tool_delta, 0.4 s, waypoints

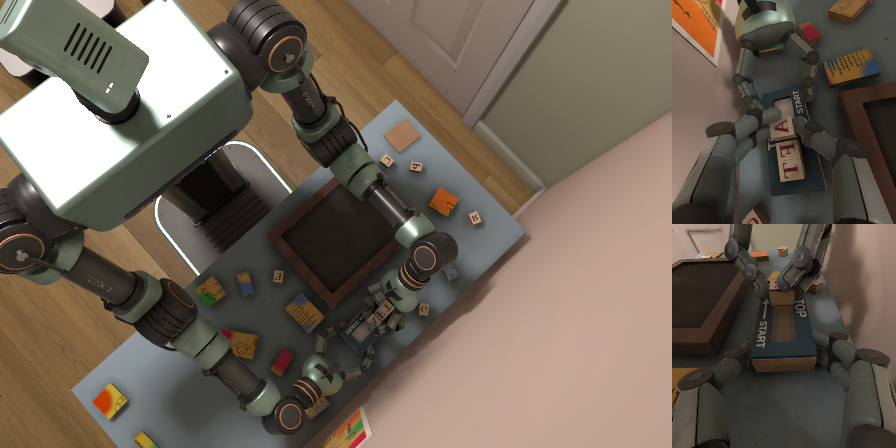R 41 1335 -36, 62 47 63, 71 0 -70, 59, tips 0 -39 145, 12 36 146, -12 38 146. L 79 1290 7, -46 71 -53, -54 26 80, 16, tips 0 18 145, 12 -11 144, -12 -20 147. Base. Camera 1361, 0 99 17, 100 0 0

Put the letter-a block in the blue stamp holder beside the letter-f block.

R499500500500500501485t500525495i500482497m500479496 L492503507500500500485t500492497i500500500m500513495 B500500500
